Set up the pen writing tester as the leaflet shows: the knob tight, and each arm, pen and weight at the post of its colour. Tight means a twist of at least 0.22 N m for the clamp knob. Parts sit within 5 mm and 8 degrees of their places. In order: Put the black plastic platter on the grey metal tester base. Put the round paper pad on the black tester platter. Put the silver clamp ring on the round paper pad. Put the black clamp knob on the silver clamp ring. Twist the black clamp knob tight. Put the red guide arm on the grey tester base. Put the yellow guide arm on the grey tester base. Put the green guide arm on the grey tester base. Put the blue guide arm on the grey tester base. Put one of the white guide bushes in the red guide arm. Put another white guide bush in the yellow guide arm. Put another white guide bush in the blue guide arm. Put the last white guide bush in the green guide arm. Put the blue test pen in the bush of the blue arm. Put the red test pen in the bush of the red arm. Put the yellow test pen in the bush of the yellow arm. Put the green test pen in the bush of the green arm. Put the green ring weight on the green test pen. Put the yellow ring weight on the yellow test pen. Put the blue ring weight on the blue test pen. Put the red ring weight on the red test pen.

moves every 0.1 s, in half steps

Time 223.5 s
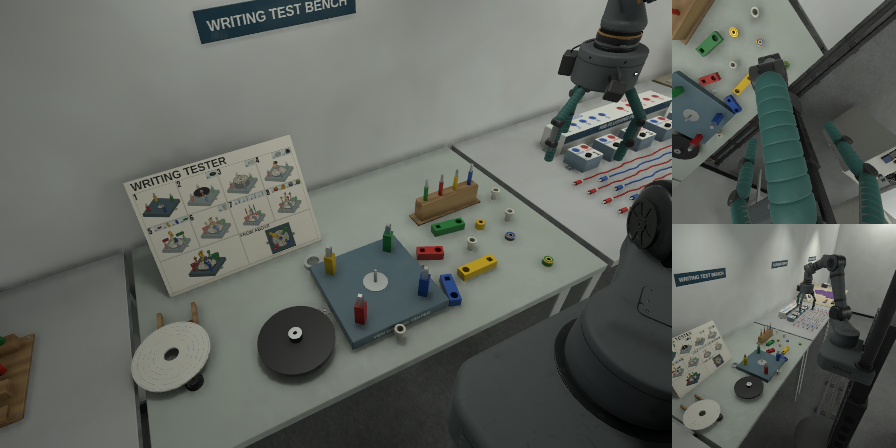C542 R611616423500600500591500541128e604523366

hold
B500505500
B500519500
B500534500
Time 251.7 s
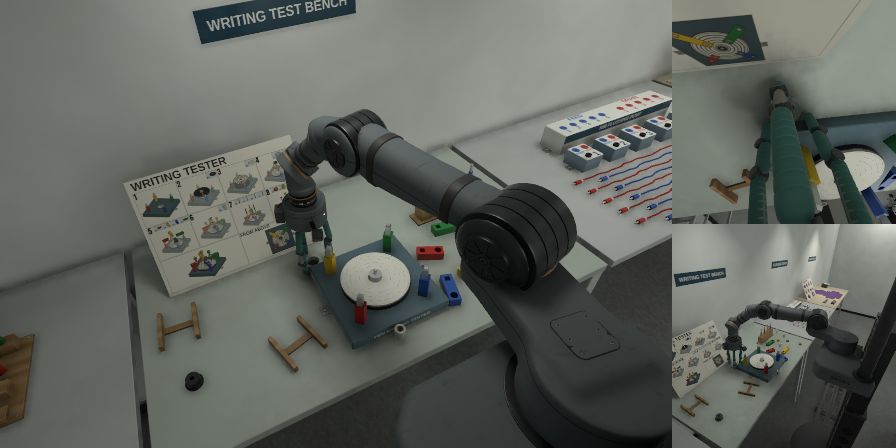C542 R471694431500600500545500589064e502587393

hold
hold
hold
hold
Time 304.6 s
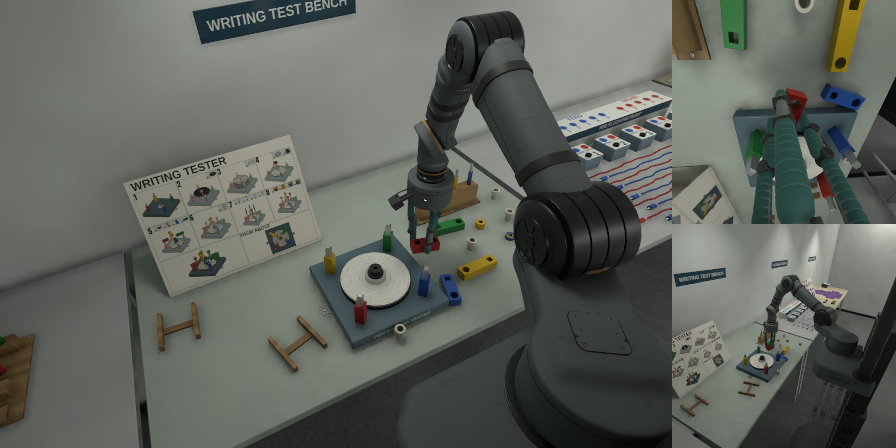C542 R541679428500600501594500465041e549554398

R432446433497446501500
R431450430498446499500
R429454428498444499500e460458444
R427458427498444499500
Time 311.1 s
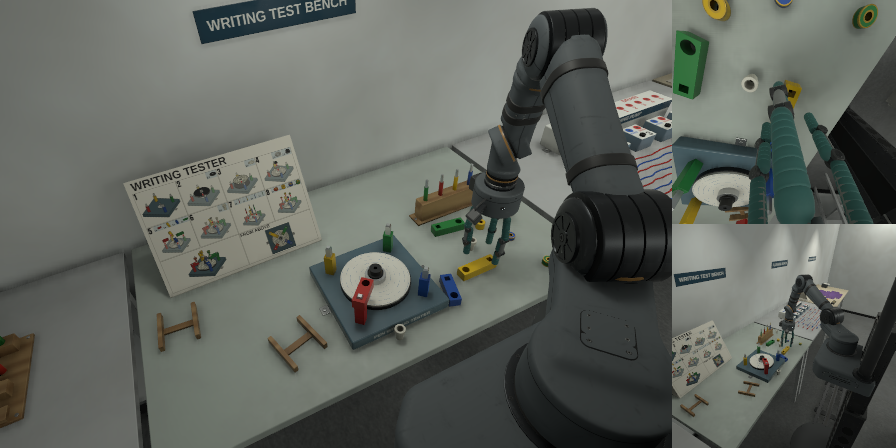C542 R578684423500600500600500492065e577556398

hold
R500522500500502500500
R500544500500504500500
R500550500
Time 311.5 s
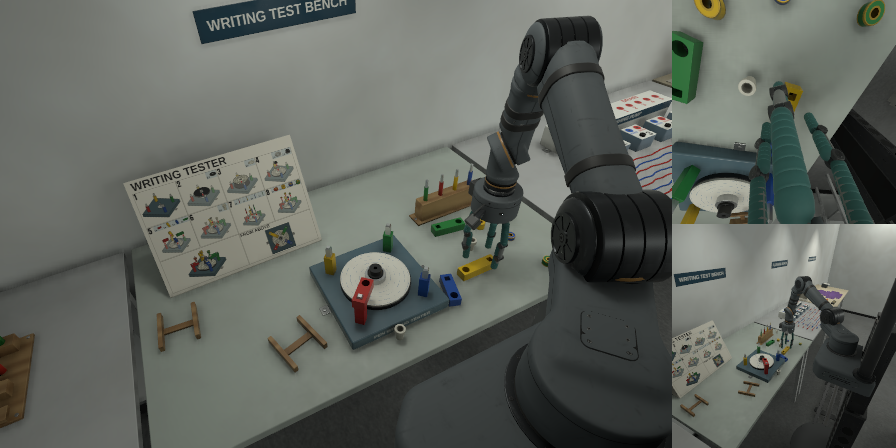C542 R578689423500600500600500490065e577560400

R500542500
R500524500
hold
hold
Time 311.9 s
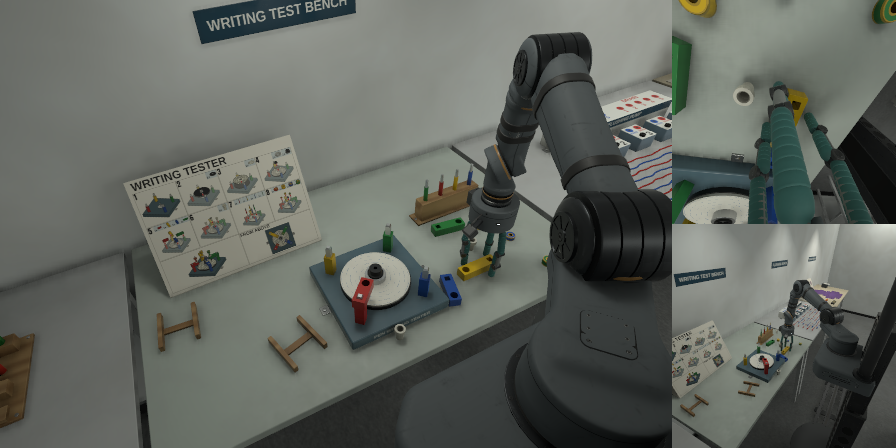C542 R578694423500600500599500490065e577565402

R501500498500500500471
hold
hold
hold
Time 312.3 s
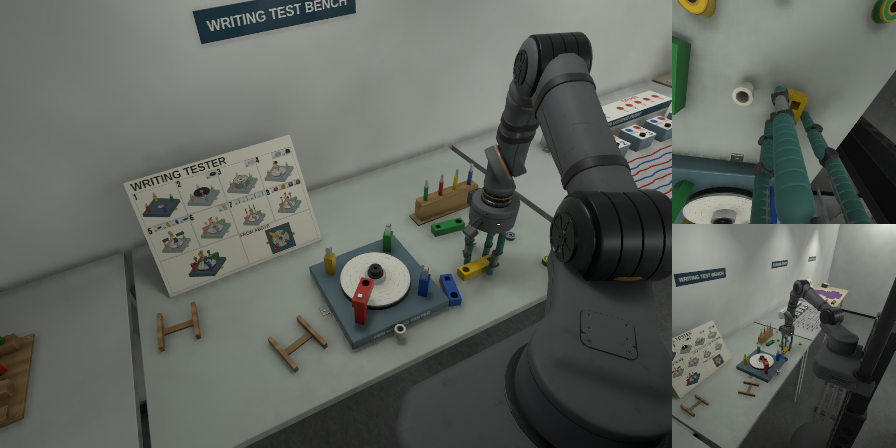C542 R578694423500600500599500490046e577565402

hold
hold
hold
R500500500500500500493
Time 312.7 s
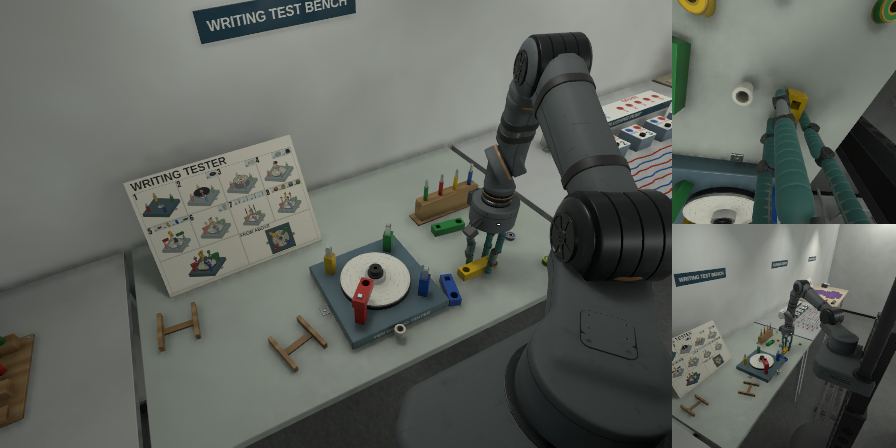C542 R578694423500600500599500490041e577565402

hold
hold
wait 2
R500482500
R500460500
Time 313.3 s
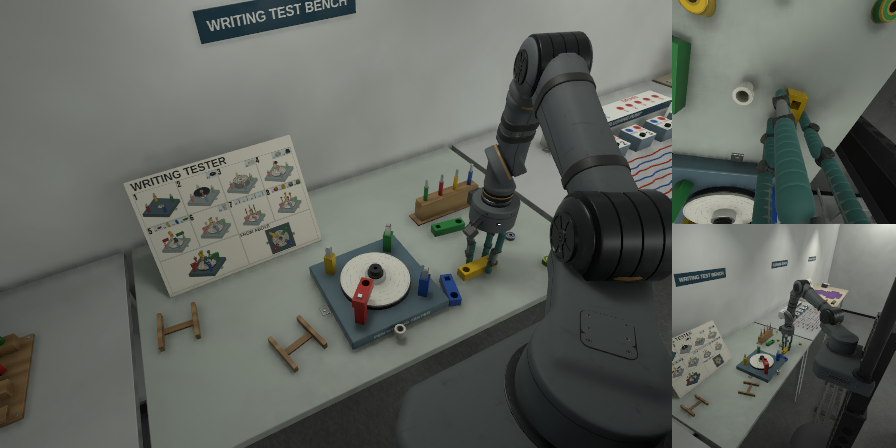C542 R578693423500600500599500490041e577564401

R498436499
R492420499500494500500
R469418498500476500500
R442428495498458499500
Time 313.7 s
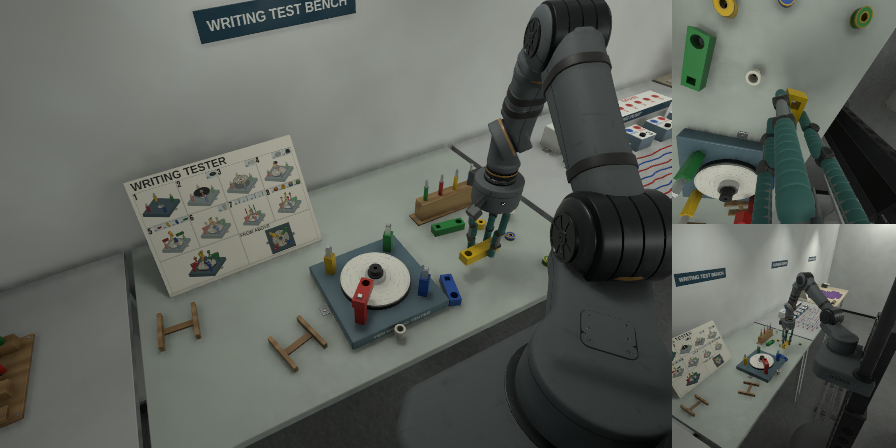C542 R575677423500600501600500497041e575550395

R426440494498444499500
R420452494497434501500e453470471
R418460493499430502500
R418462493499430502500
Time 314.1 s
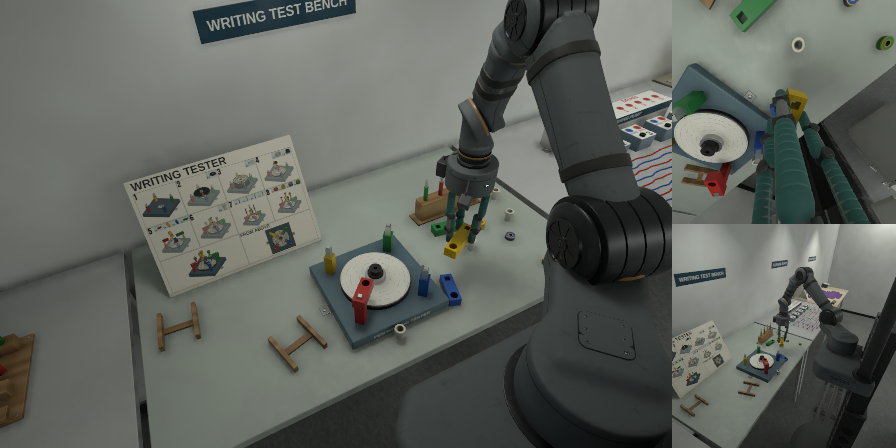C542 R559666421500600500590500543041e565542389

R415464495499430502500
R413470496498430499500
R411476495500432500500
R410482493500432500500
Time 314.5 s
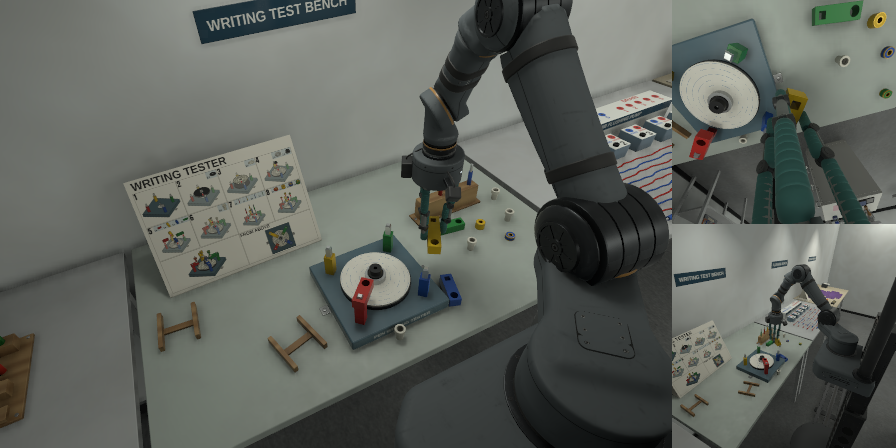C542 R542660420500600500562500578041e553539384

R410486493499430502500
R410492493500430500500
R409494495500432500500
R409494495500432500500
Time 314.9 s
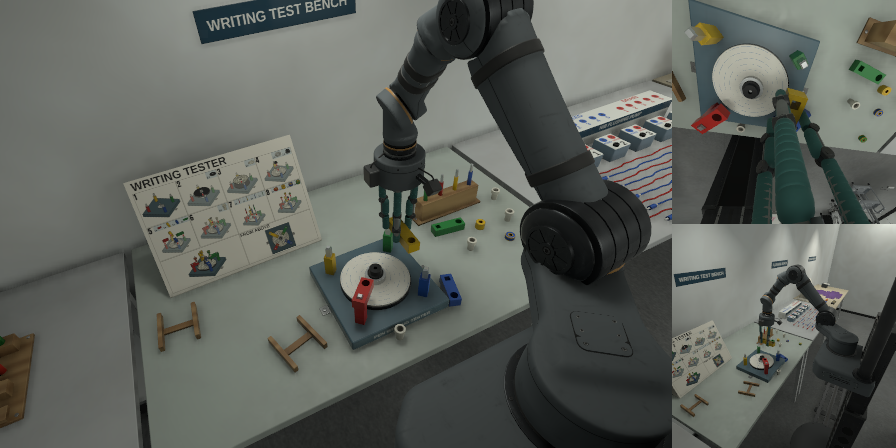C542 R520657417500600500509500600041e541540382

R410494493499430502500
R410494493499430502500
R407496494499432502500
R409502495500436500500
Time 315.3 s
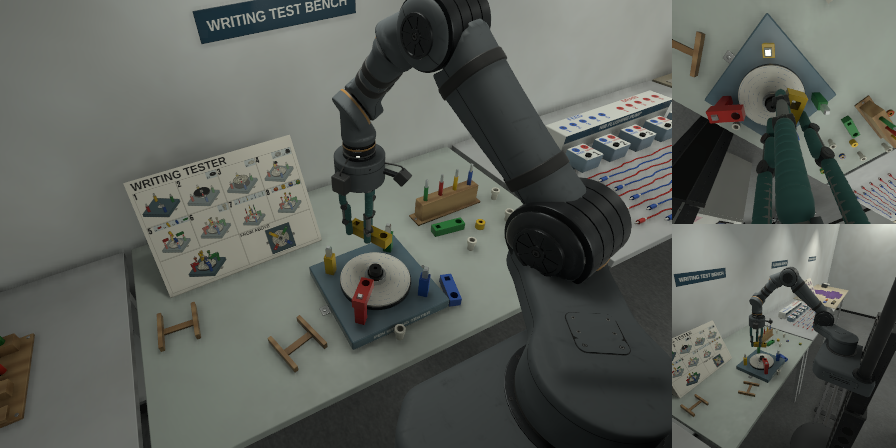C542 R501656415500600499458500591041e528543381

R422516495502452501500
R441528495502472501500
R467528497499488502500
R487520500499496502500
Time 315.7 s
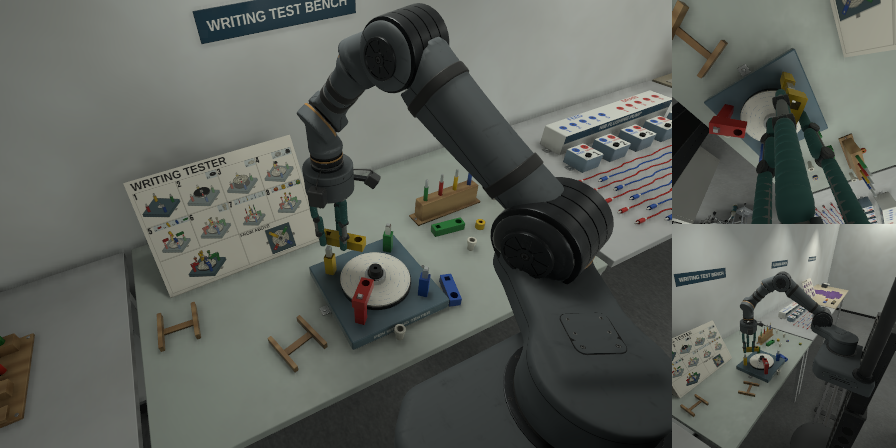C542 R488660414501600500437500578041e518548381

R497512501
R502506501
hold
R500500500
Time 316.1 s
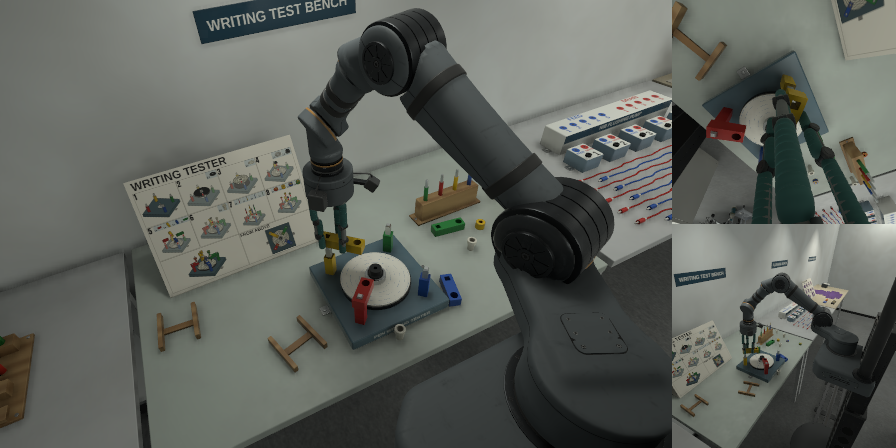C542 R487662414500600500437500578041e518549382

hold
R500500500
hold
R501504498
R501510498
R499512497
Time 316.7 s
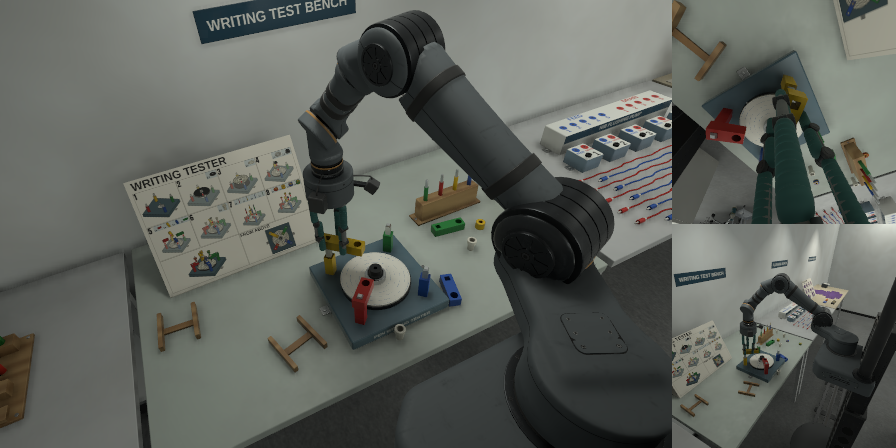C542 R487664414500600500437500578041e518550382

R498510499
R500510500
R500510500
R500512500
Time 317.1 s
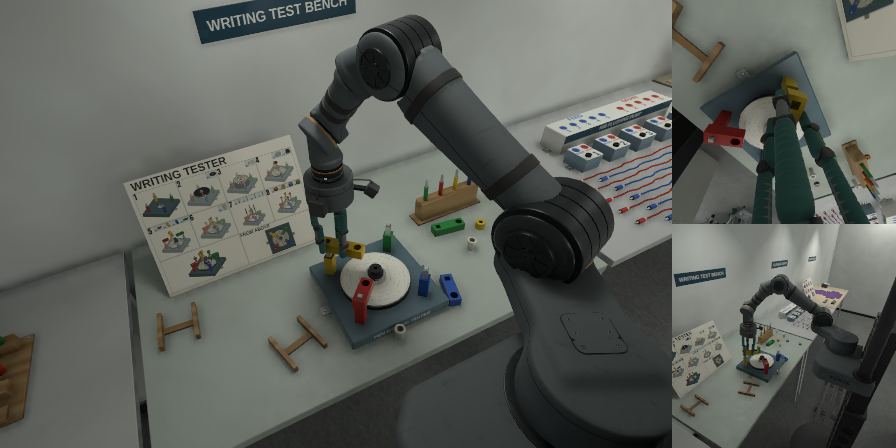C542 R487666414500600500437500578041e517551383

R500512500
R500510500
R500510500
R500512500
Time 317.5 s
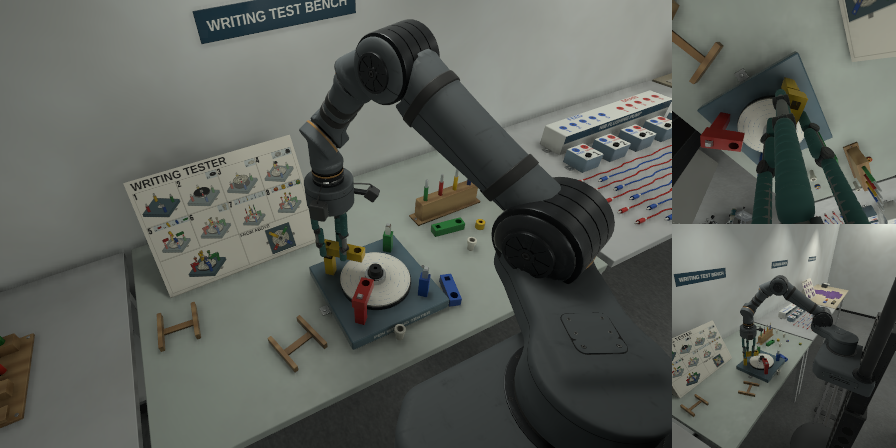C542 R487669414500600500437500578041e516553384

R500512500
R500510500
R500510500
R500510500
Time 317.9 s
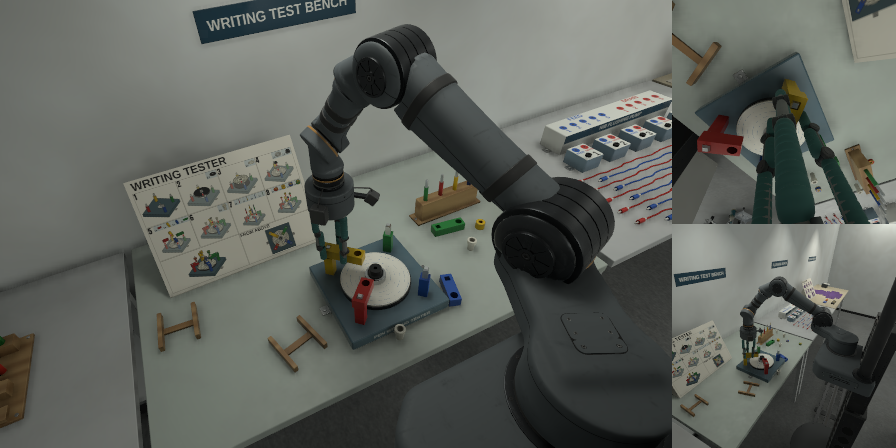C542 R487671414500600500437500578041e516554384

R500510500
hold
hold
R500502500500500500510
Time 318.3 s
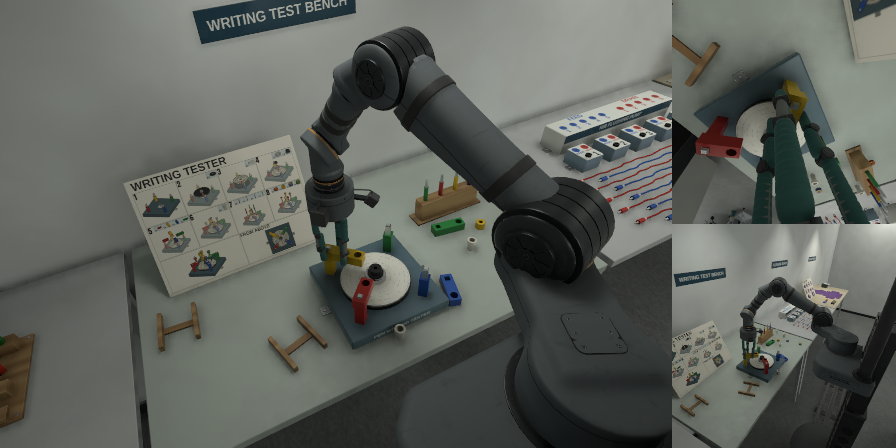C542 R487672414500600500437500578041e516555384

R500502500500500500509
hold
hold
hold
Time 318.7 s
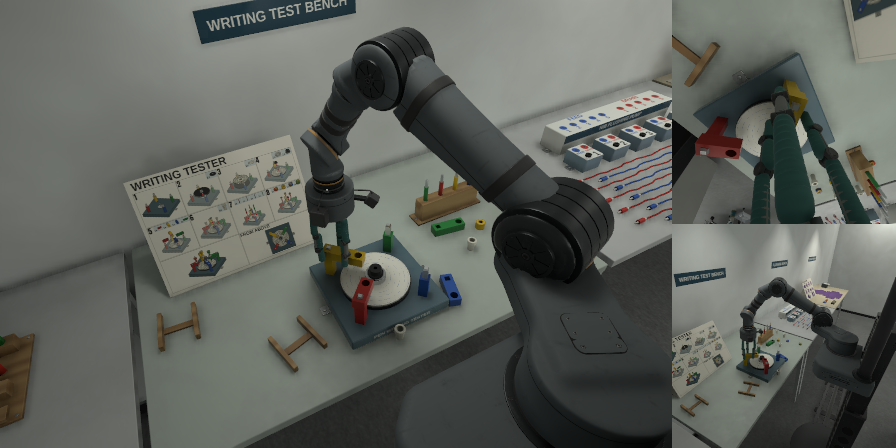C542 R487672414500600500437500578050e515555385

R500488500
R500472500
R500454500
R501440498
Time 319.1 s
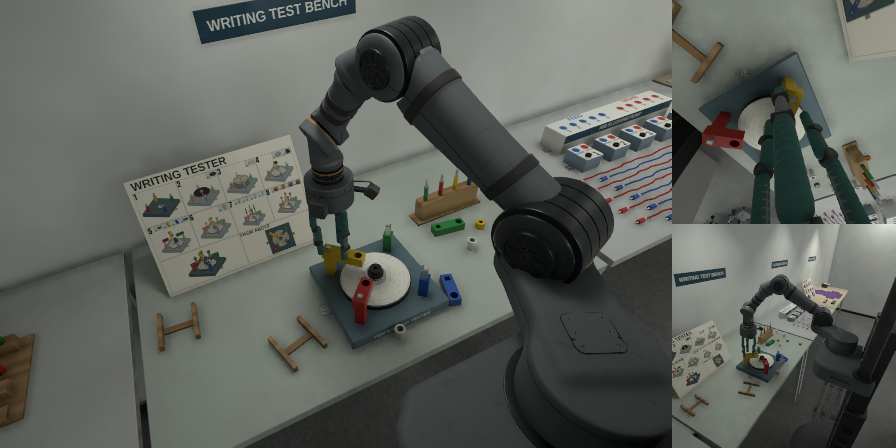C542 R487665414499600500437500578050e517551383

R500442500
R500454500
R500474500
hold
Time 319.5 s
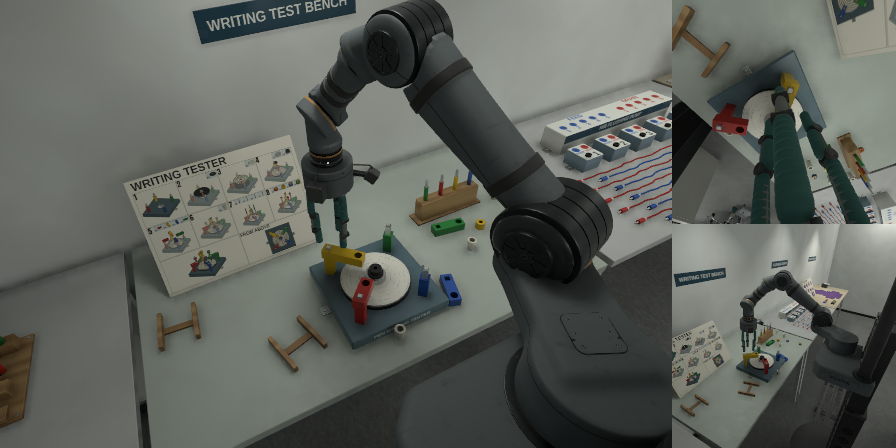C542 R487657414499600500437500578050e519546380

hold
hold
B500496500
B500486500
B500473500
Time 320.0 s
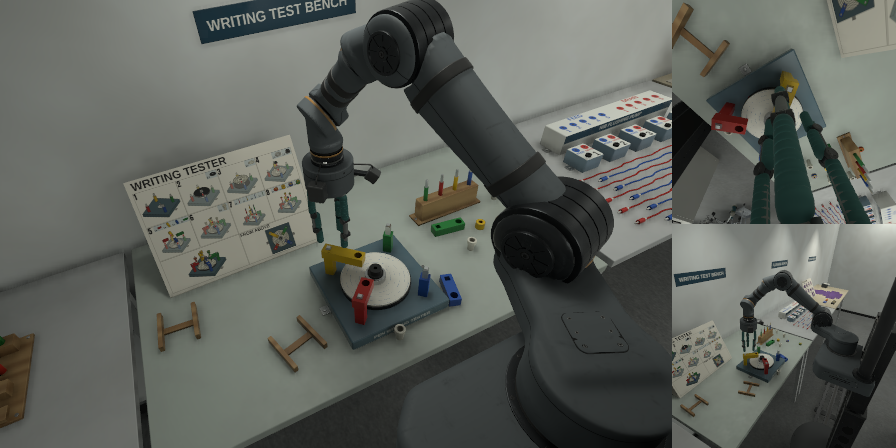C542 R488657414500600500437500578050e521546381

B500460501
B500450501
B500442501
B500438501
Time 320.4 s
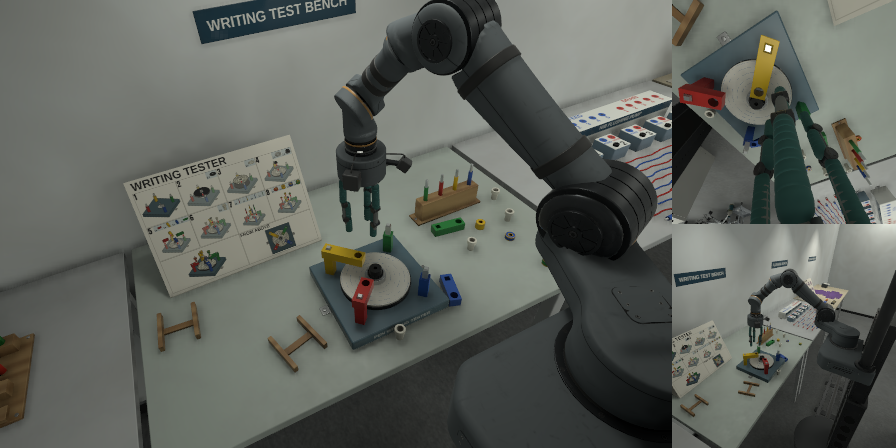C542 R504657422500600500437500578050e539546389

B500436501
B500437501
B499440501
B499446501
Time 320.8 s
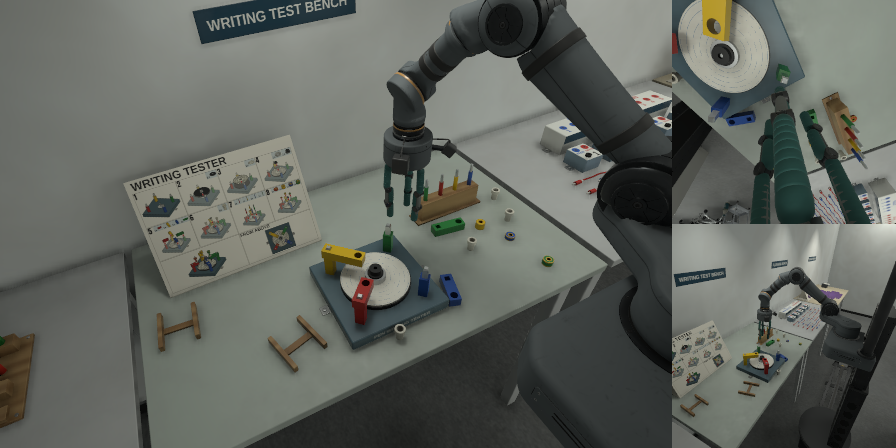C542 R532657434499600500437500577050e564546400

B500454501
B500466500
B500478500
B500491500
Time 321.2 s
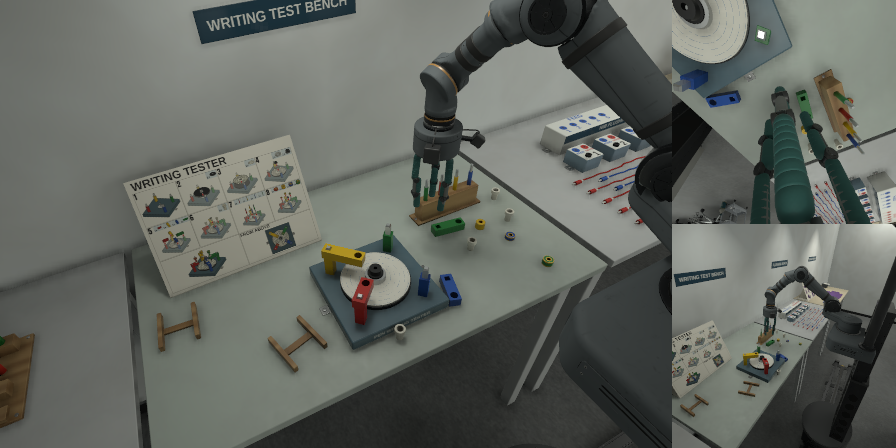C542 R546657441499600500437500577050e578546407

hold
hold
hold
hold
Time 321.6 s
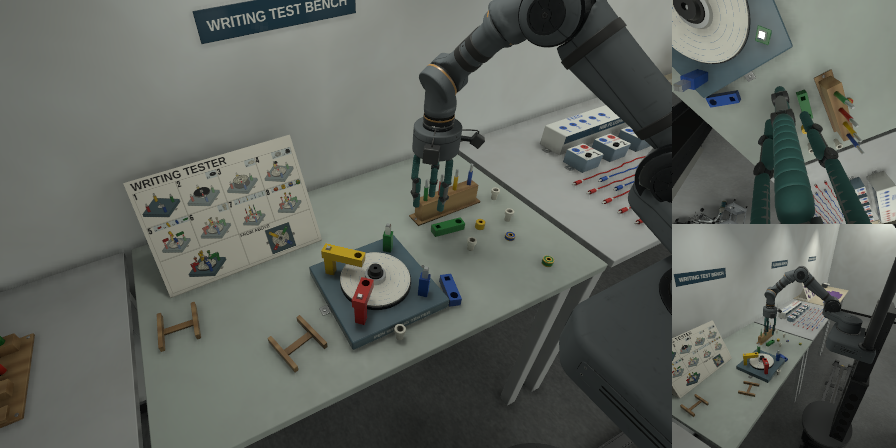C542 R545657440500600500436500577050e578546407

hold
hold
hold
R504488506500502500514
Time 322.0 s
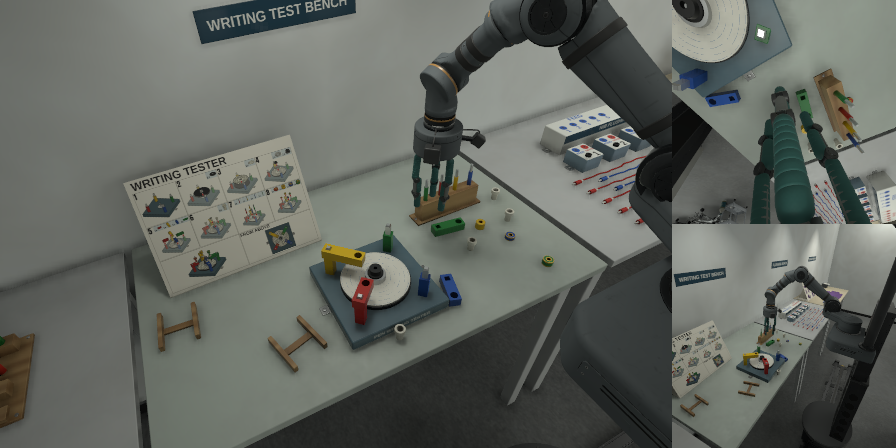C542 R546657440500600500437500577050e578546407

R511482512500504500500
R521498524500510500500
R530526536500518500500
R539554547500526500500
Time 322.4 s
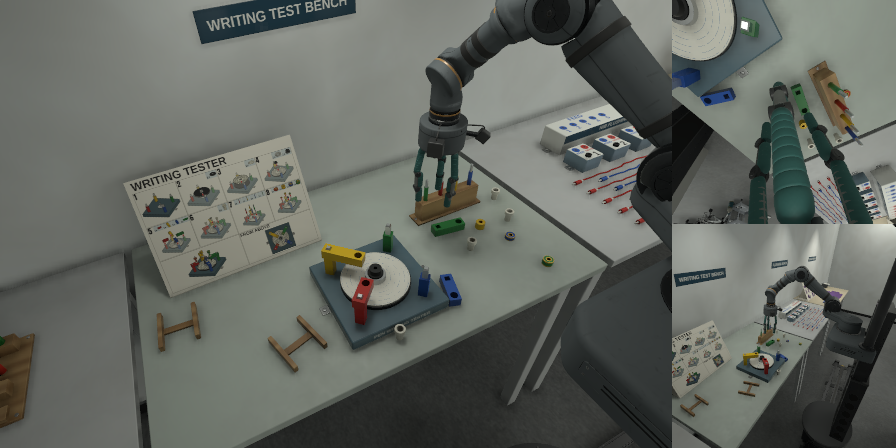C542 R549656444500600500441500581064e581547410

R542570552500530500500
R542578550500532500500
R538578544502532501500
R529570533503526499500
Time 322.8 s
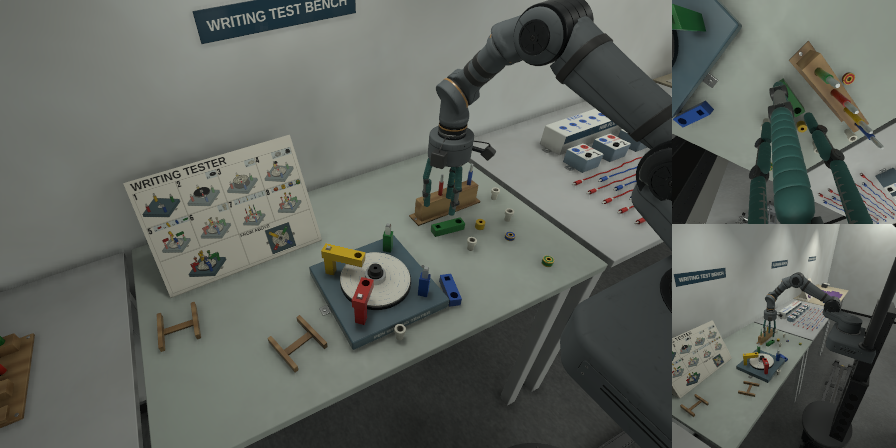C542 R559673456500600499463501593064e583559420

R518560521503518499500
R509542511502510501500
R503524505
R501512503
